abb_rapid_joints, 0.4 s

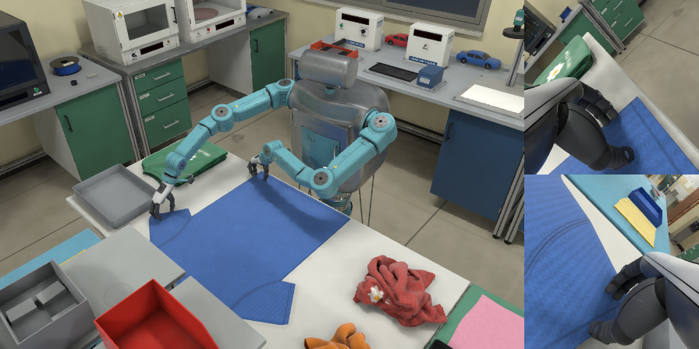R joints 92 27 -107 36 95 -35 12, 732 -335 21, 0 0 -100, 100 0 0, 44, tips 16 17 124, 21 77 125, 4 77 125. L joints 70 -9 -89 94 53 -60 12, 296 -215 23, 0 0 -100, 0 100 0, 45, tips 15 -17 124, 21 -77 125, 4 -77 125. Torso joints 248. Base. Camera 1381 909 1204, -56 -57 -60, -69 72 -4
T_ROB_R: MoveAbsJ [91.8,27.5,-107.1,35.5,95.3,-35.2,12.0], vmax, fine, tool0;
T_ROB_R: g_MoveTo 44.4;
T_ROB_R: Set_thumb [15.5,17.3,124.1];
T_ROB_R: Set_index [20.7,76.6,125.3];
T_ROB_R: Set_middle [4.2,76.8,125.1];
T_ROB_L: MoveAbsJ [70.0,-8.5,-89.3,94.0,53.3,-60.4,11.7], vmax, fine, tool0;
T_ROB_L: g_MoveTo 44.5;
T_ROB_L: Set_thumb [15.4,-17.3,124.1];
T_ROB_L: Set_index [21.0,-77.1,125.3];
T_ROB_L: Set_middle [4.2,-76.6,125.1];
Set_torso [248.4];
Set_base [0.0,0.0,0.0];

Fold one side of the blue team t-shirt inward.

T_ROB_R: MoveAbsJ [90.6,26.5,-106.3,33.5,95.9,-34.9,10.6], vmax, fine, tool0;
T_ROB_R: g_MoveTo 44.8;
T_ROB_R: Set_thumb [15.5,17.8,124.0];
T_ROB_R: Set_index [21.0,76.9,125.3];
T_ROB_R: Set_middle [4.2,76.7,125.1];
T_ROB_L: MoveAbsJ [69.8,-8.5,-89.4,93.7,53.2,-60.2,11.6], vmax, fine, tool0;
T_ROB_L: g_MoveTo 44.8;
T_ROB_L: Set_thumb [15.1,-17.9,124.0];
T_ROB_L: Set_index [21.0,-77.4,125.4];
Set_base [0.0,0.1,0.0];
